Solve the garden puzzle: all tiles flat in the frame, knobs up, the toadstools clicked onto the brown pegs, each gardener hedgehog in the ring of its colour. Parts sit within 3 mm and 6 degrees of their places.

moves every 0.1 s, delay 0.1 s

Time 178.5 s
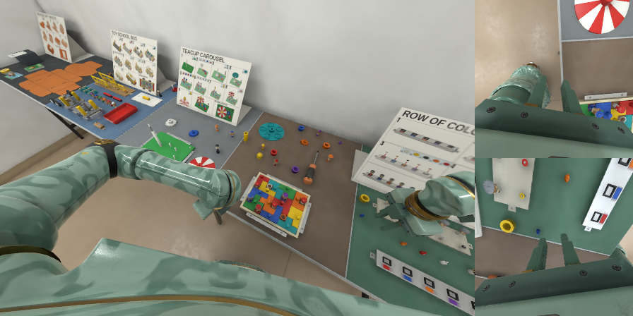C554 R610631282500600500499500400026e636542223 L479629296481596519571500570029e420578305

B502487539
B502489533
B501492524
B501495517
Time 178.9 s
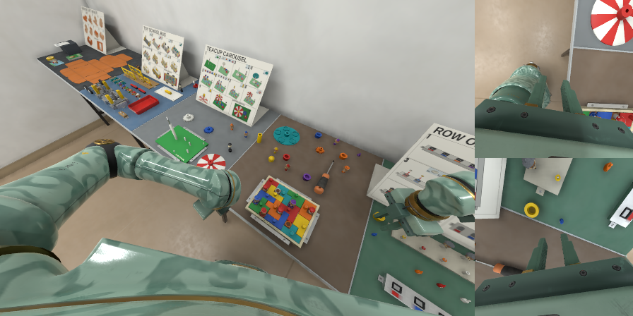C554 R610631282500600500499500400026e637542224 L479629296481596519571500570029e420578305

B500497508
hold
hold
hold
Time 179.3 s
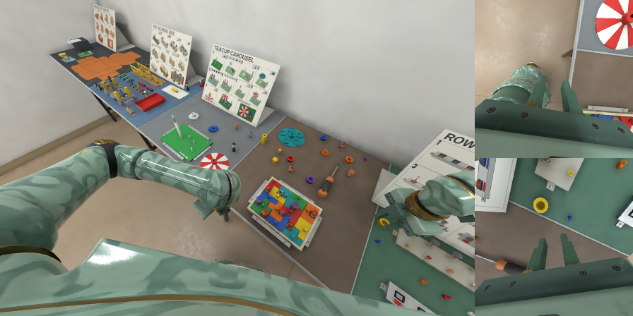C554 R610631282500600500499500400026e636542223 L479629296481596519571500570029e420578306

hold
R501500511500497500514
R503500524500493500500
R505499537500490500500
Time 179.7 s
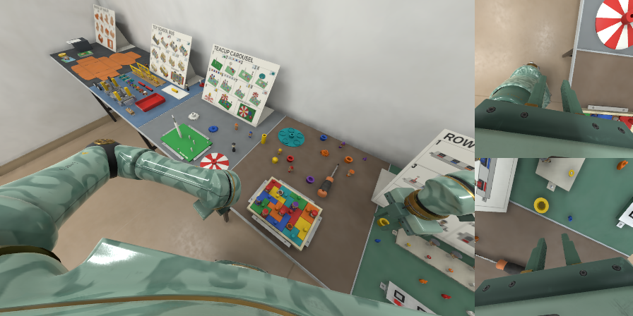C553 R611631284500600500500500400040e636542225 L479629296481596519571500570029e420578306

R506499547500488500500
R507499553500485500500
R508500556500484500500
R508499557501485500500
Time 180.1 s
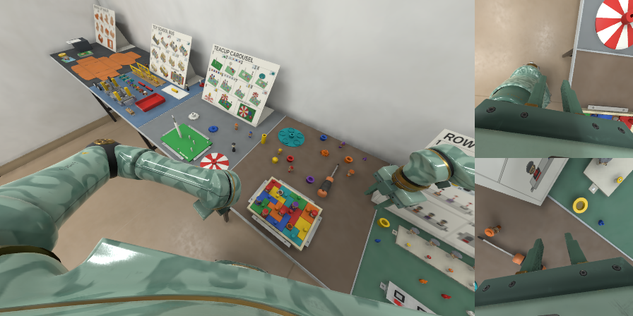C554 R613632303500600499519499402040e633543242 L479629296481596519571500570029e420578306

R507499554501486499500
R506500547501487499500
R505501538501489499500
R504505527501493499500
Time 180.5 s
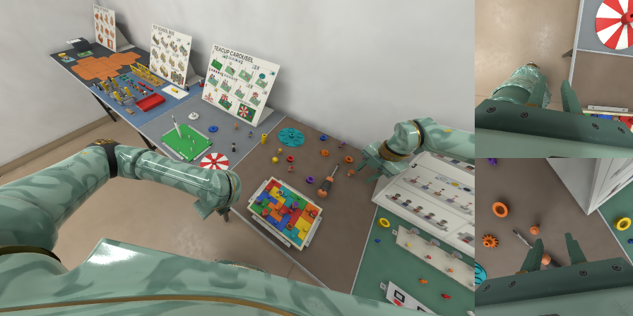C554 R616632326499600499539499408040e624545261 L479629296481596519571500570029e420578305

R503507516501496500500
R502505507
R501501502
hold
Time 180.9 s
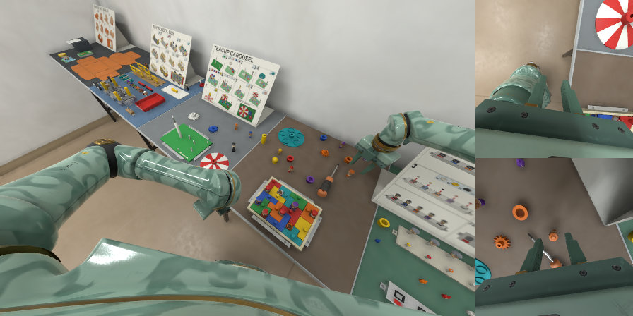C554 R617635334499600499546500411040e618549269 L479629296481596519571500570029e420578305

hold
hold
hold
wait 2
R498507499501499499500
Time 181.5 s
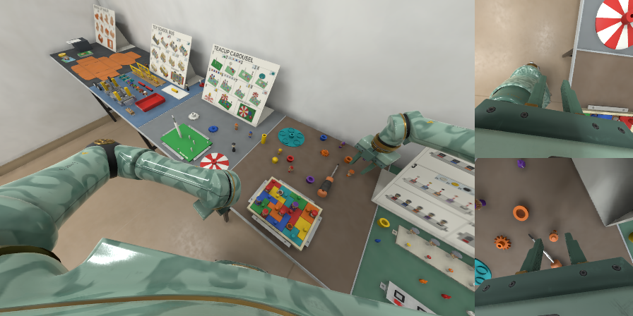C554 R617635334500600500546500411040e618549269 L479629296481596519571500570029e420578305

R496514498501498499500
R496518498500498500500
R498517499
R499514499
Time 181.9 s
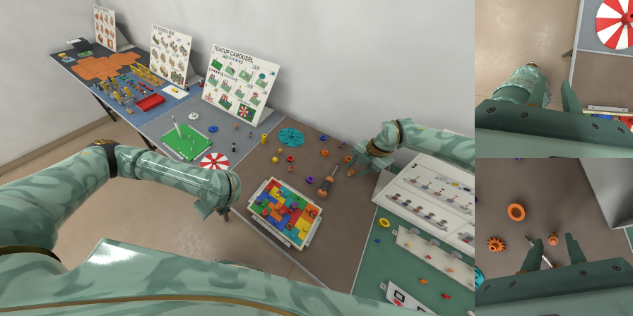C554 R616642334500600500548500412040e616553269 L479629296481596519571500570029e420578305

R500509500500500500489
R500504500
hold
hold
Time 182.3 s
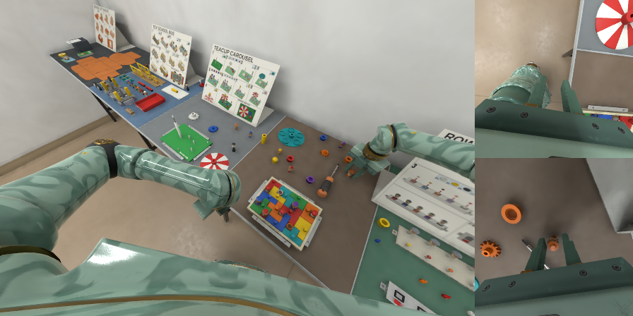C554 R616644334500600500548500412029e615554270 L479629296481596519571500570029e420578305

R500500500500500500471
hold
hold
hold
R500498499
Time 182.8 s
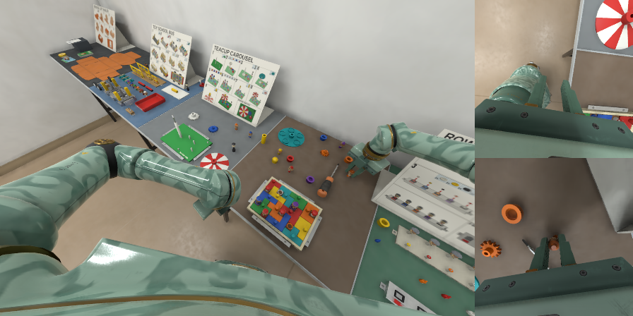C554 R616644334500600500548500412019e615554270 L479629296481596519571500570029e420578306

R499487499
R497474498
R488465490500502500500
R476464480500504500500e518471482
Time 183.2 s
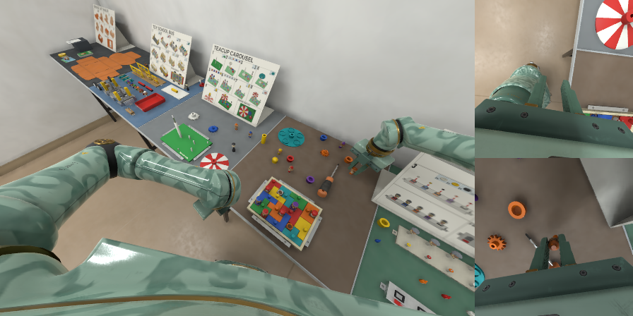C554 R614635332500600501547500412019e619548267 L479629296481596519571500570029e420578305

R463476471500505500500
R453490464499505500500
R449499462499505500500
R448501462499505501500
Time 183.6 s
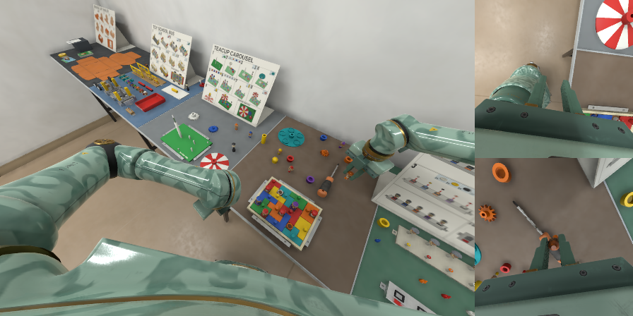C554 R598628320501600501541501409019e624542261 L479629296481596519571500570029e420578306

R447501461499506501500
R448501461499506500500
R448501461499505500500
R448501461499505500500
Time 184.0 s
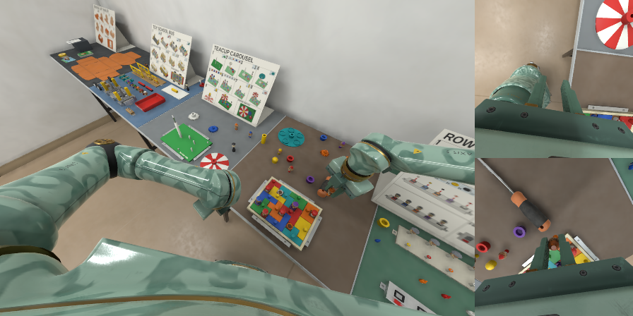C554 R575628304501600501534500406019e625542260 L479629296481596519571500570029e420578306

R450501463500506500500
R452502464500505501500
R457505469500504501500
R466509476500504500500
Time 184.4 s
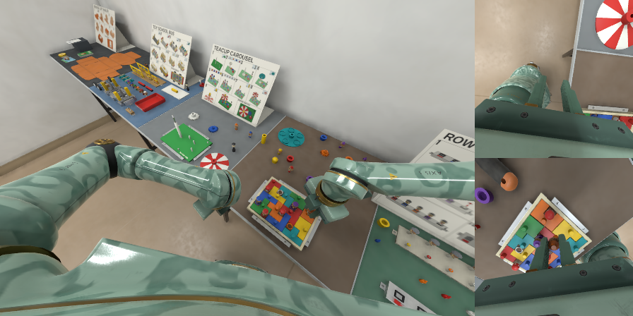C554 R554629288501600501526501403019e619547267 L479629296481596519571500570029e420578306

R479514484
R491517493
R497511497
R500503499
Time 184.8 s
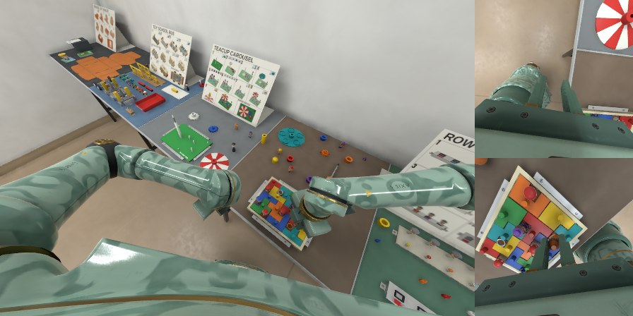C554 R546635282501600500523500403019e613553273 L479629296481596519571500570029e420578306

hold
hold
R500500500500501500500
R498500500500502500500
R495500500500502500500
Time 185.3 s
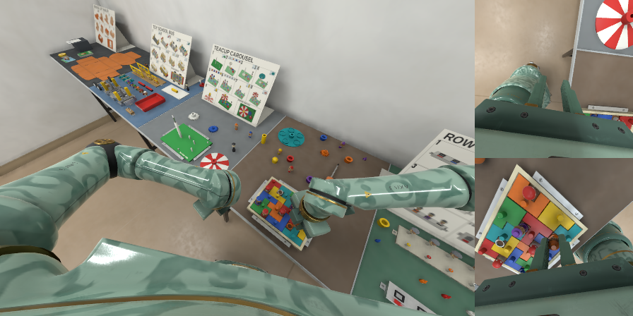C554 R546635282501600501523500403019e613554273 L479629296481596519571500570029e420578305

R494499500500502500500
R494499501500503500500
R495500501
R497503500500501500500
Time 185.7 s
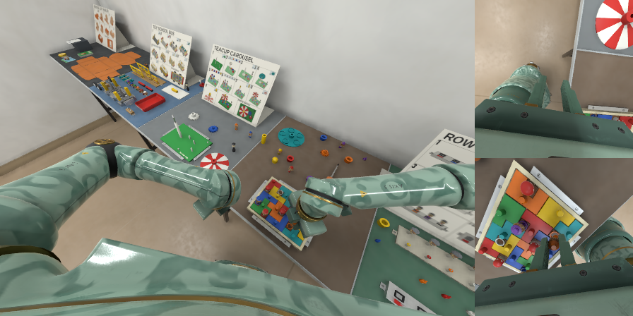C554 R543635282501600500519500402019e611555275 L479629296481596519571500570029e420578305

R499505500
R500505500
R500505499
R500505499
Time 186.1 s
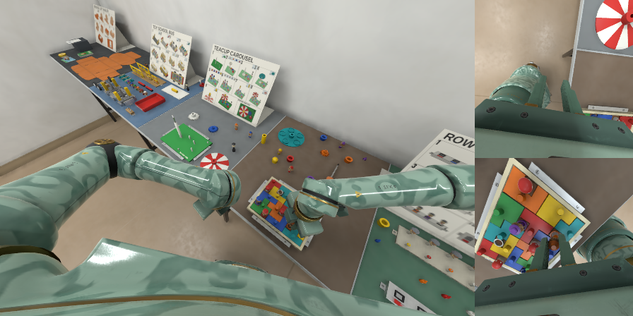C554 R543637283501600500518500402019e610556275 L479629296481596519571500570029e420578305

R500505500
R500504500
R500504500
R500504500
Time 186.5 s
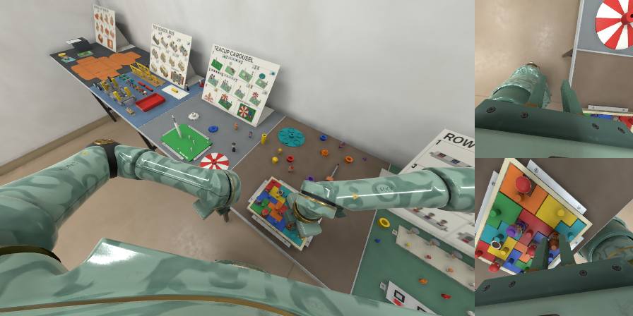C554 R543639283501600500518500402019e610558275 L479629296481596519571500570029e420578305

hold
R500500500
R500500499
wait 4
R500500500500500500510
hold
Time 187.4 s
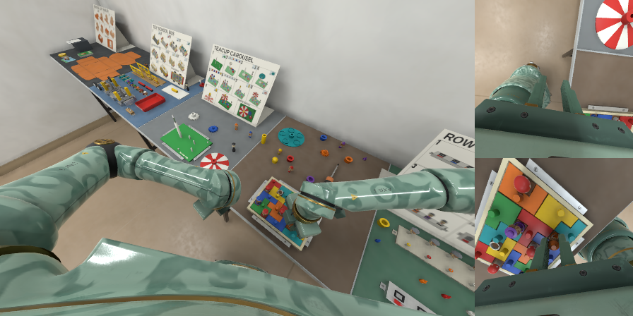C554 R543640283501600500518500402019e610558274 L479629296481596519571500570029e420578305

hold
hold
R500498499
R501489499
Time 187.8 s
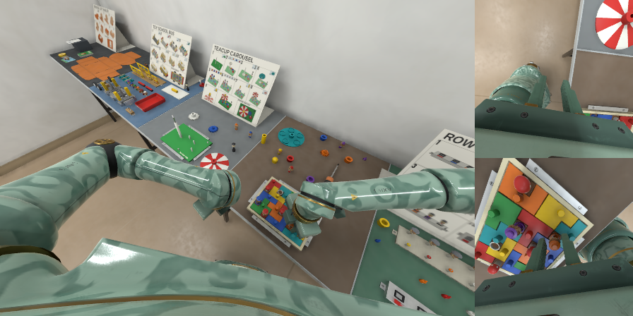C554 R543640283501600500518500402029e610558274 L479629296481596519571500570029e420578305

R503478498500501501511
R515475494500512501500
R531478490500526501500
R542486487500536501500
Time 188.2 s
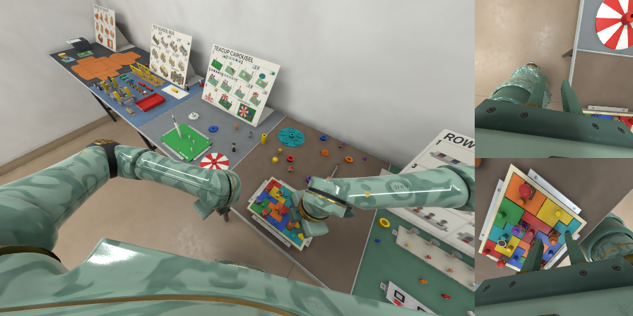C554 R548632281500600500506500400040e618553267 L479629296481596519571500570029e420578305

R546493485500542502500
R546498484500544502500
R546500485501545501500
R547501486501544500500
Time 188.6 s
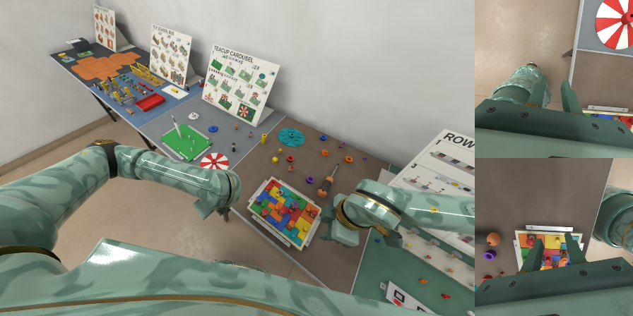C554 R568629275497600502445500416040e632551241 L479629296481596519571500570029e420578305

R546501485501543501500
R546501485501544501500
R546501485501544500500
R546501484501544500500
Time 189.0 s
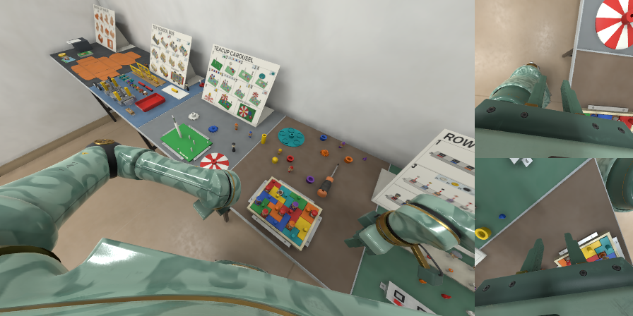C553 R588629269498600504405499468040e636545217 L479629296481596519571500570029e420578306

R546501483502544500500
R544501482502543499500
R544502479501544499500e493489465
R543501477501544499500e491491466
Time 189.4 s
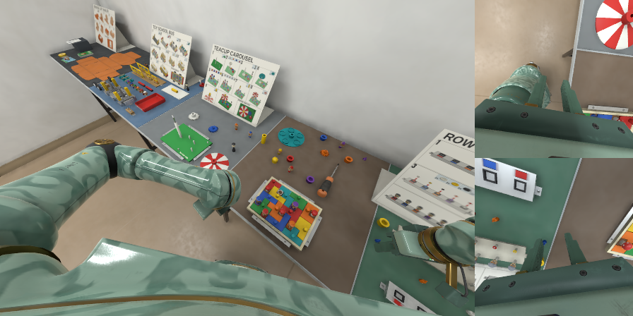C553 R608630261502600506406500534040e634538199 L479629296481596519571500570029e420578306

R542501477501544499500e491491469
R542501475501544499500e490493473
R540501473501543499500e490494476
R540501472500543499500e490497478
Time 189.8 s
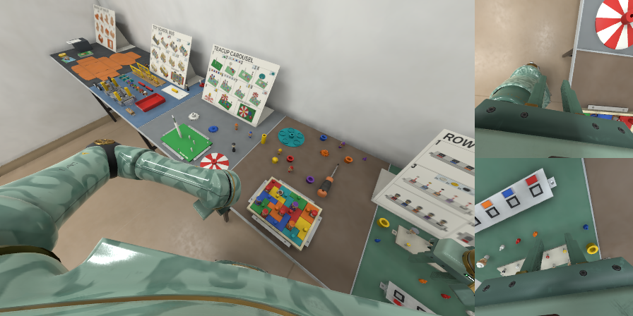C553 R625630252507600505441500581040e631536189 L479629296481596519571500570029e420578306

R540501472500544498500e491500482
R539501472500544498500e492502485
R539501471499544499500e493504487
R539501471499544499500
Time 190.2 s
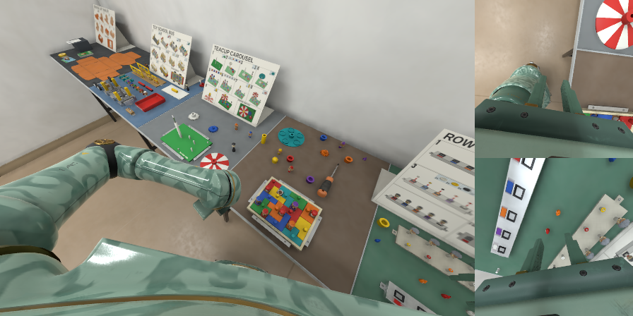C554 R642631240511599500504500600040e627535181 L479629296481596519571500570029e420578305

R540501472499543498500
R538502473499541498500
R534503476499538499500
R527504481499528499500e502508503
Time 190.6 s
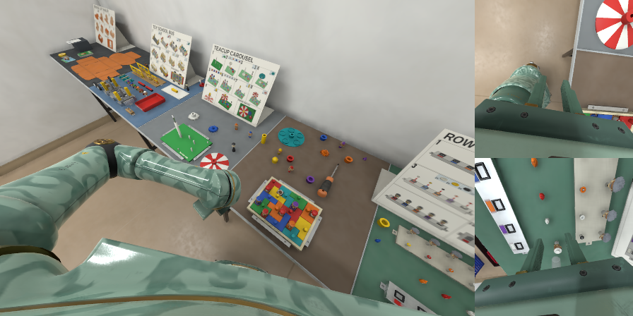C554 R659632227510599492564500577040e625537178 L479629296481596519571500570029e420578306

R518506487499516499500
R510504493499507499500
R503501498
hold
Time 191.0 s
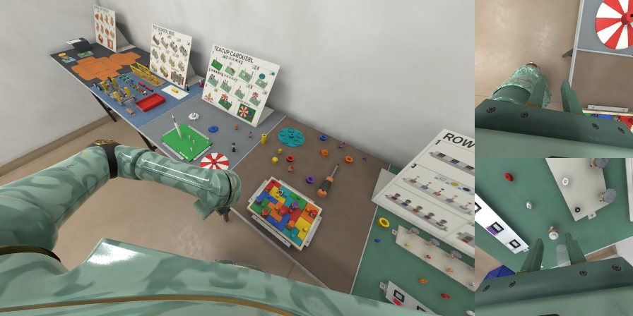C553 R668634221508599488584500555040e626540180 L479629296481596519571500570029e420579306

hold
R500502499501483500500
R500503499501466500500
R499503499500461500500
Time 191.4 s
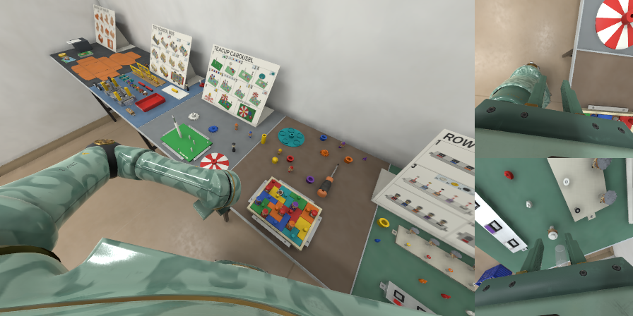C554 R668634221509599489578500563040e626539180 L479629296481596519571500570029e420578305

R500503499500461500500e497498495
R500504499501461500500
R500505500501463499500
R500509499500471499500
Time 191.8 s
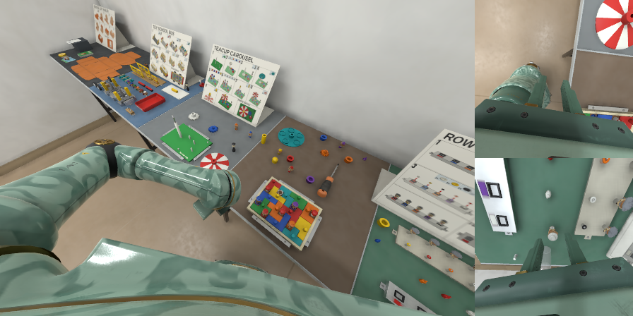C554 R668636221513599496529500596040e625538178 L479629296481596519571500570029e420578305

R499514499500482500500
R500515500500492500500
R501511500500498500489e501507502
R500506500e499505499
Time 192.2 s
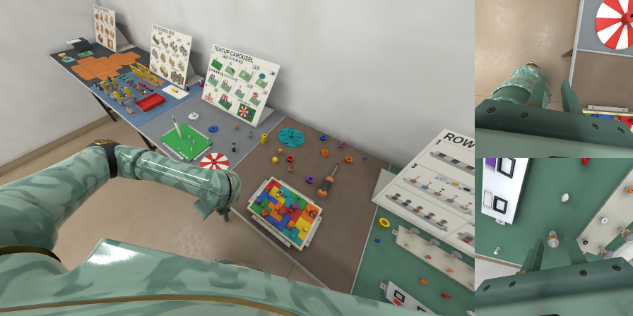C554 R668641220513599500499500600040e626538180 L479629296481596519571500570029e420578306

Re500502500
hold
R500500500500500500471
hold
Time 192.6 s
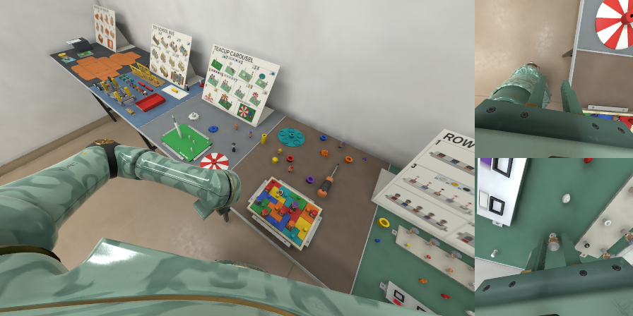C554 R668643220513599500499500600029e626540180 L479629296481596519571500570029e420578305

hold
hold
R500498500
R499488500
R497476501
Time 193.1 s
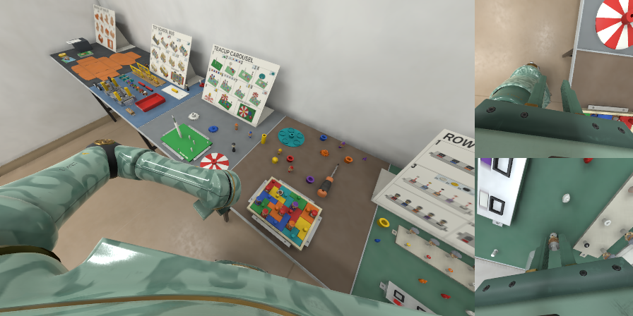C554 R668643220513599500498500600019e626540180 L479629296481596519571500570029e420579305

R489467507500498500500
R479465515500495500500
R466475524500493500500
R456488531500492500500e500496501
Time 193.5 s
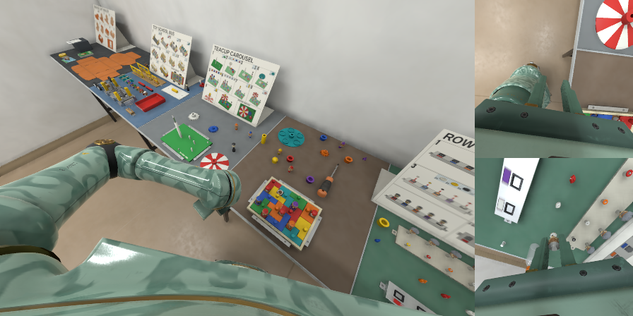C553 R662629225514599501494500600019e623534175 L479629296481596519571500570029e420579306

R451496535500491500500e505502508
R450499536500491501500e509504513
R451500534500491501500e512505519
R451500535500491500500e514508523
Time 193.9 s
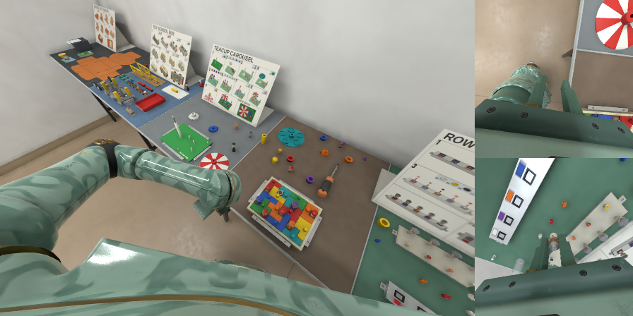C554 R641627240514599503481500598019e625533177 L479629296481596519571500570029e420578306

R450499535500491500500e516509530
R451499535500491501500
R452499534500491501500
R452499535500491500500
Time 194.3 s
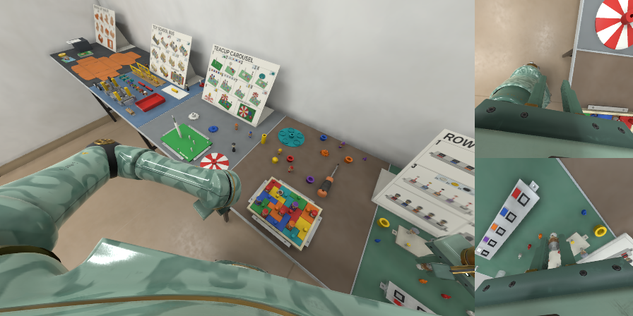C553 R619627256513599505467500595019e631537191 L479629296481596519571500570029e420578306

R451499535500491500500
R451499535500491500500
R452499534500491500500
R452499535500491500500e495513567
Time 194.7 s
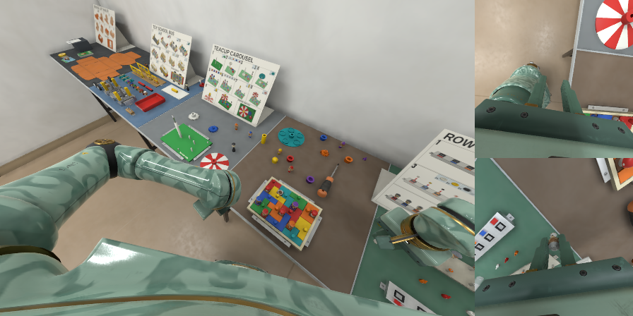C554 R595627273512599506453500589019e636546222 L479629296481596519571500570029e420578305

R451499535501491500500e488510569
R451499535501491500500e482511565
R451499535500491500500e476511562
R452499535500491501500e470508558
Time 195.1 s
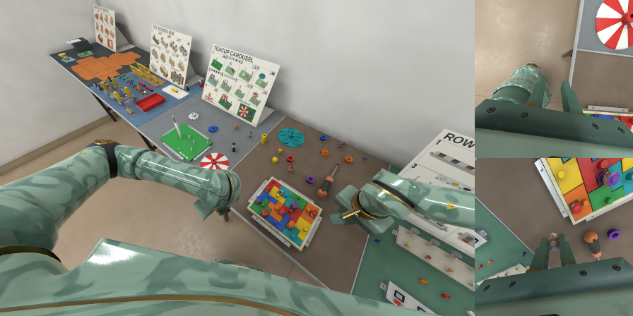C554 R576627286512599508443500582019e631549245 L479629296481596519571500570029e420578305

R451499535500491501500
R451499535501491500500
R453499533501491500500
R456501531501492501500
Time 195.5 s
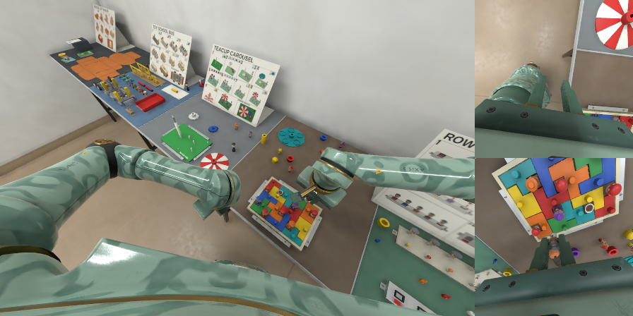C554 R555627302511599509433500574019e616553269 L479629296481596519571500570029e420578305

R463506527500493501500
R472512521500494500500
R484517512501496500500
R494518504
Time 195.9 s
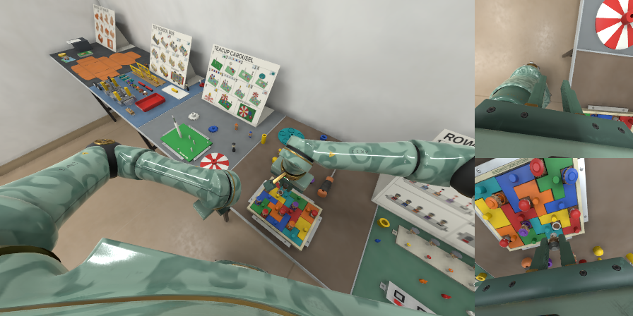C554 R539632312510599510426501567019e600557283 L479629296481596519571500570029e420578305

R500512500501499501500
hold
hold
hold
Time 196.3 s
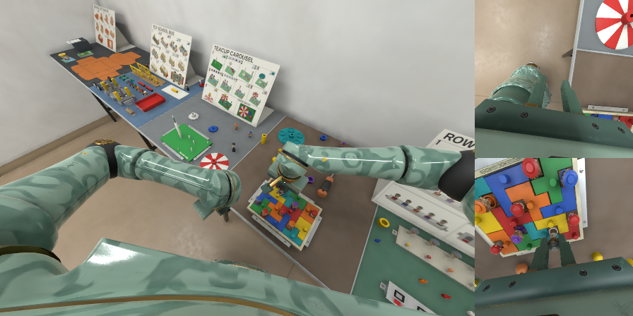C554 R539635313509599511425499566019e599559282 L479629296481596519571500570029e420578305

R501499500
R502499502
R504500503
R503501502
R501503501
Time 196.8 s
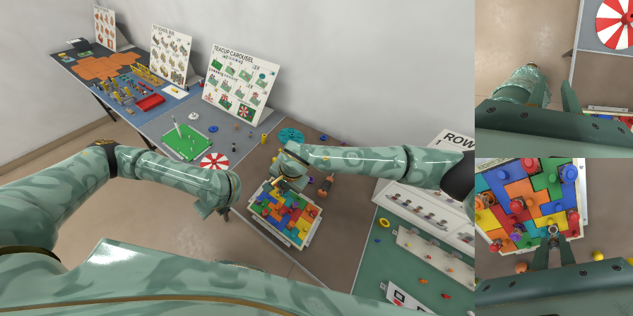C554 R540635314509599511425499566019e600559282 L479629296481596519571500570029e420578305

R500505500
R500506499
R500505499
R500505500
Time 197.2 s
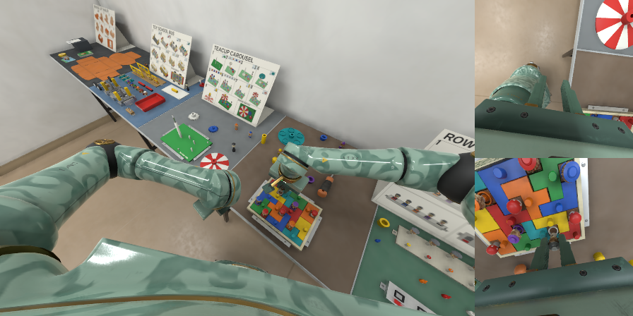C554 R540637314509599511425499566019e600560282 L479629296481596519571500570029e420578305

R500505500
R500504500
R500504500
R500504500
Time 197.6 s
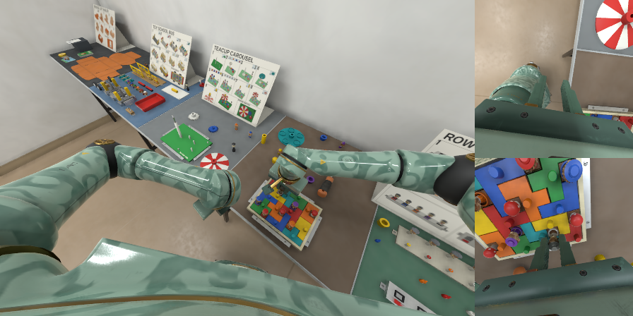C554 R540640314509599511425499566019e599562281 L479629296481596519571500570029e420578305

hold
hold
hold
R500499499500501500510
R500499499500501500509
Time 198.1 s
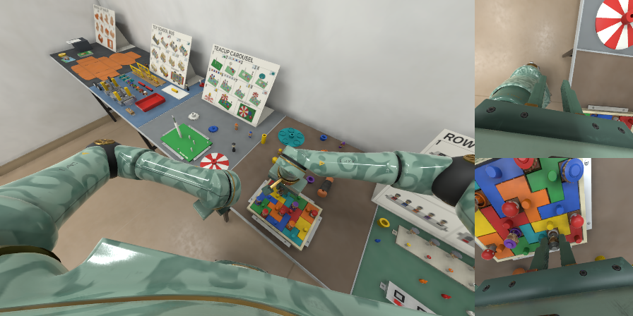C554 R540640314509599511425499566019e599562281 L479629296481596519571500570029e420578305

hold
R500500500
R500494500
R500484499
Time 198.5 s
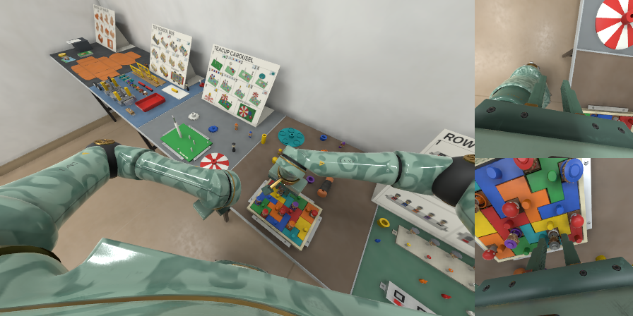C554 R540640314509599511426499567028e599562281 L479629296481596519571500570029e420578305

R507475498499500500517
R518470495498500500500
R532472493498500501500
R543479491497500502500
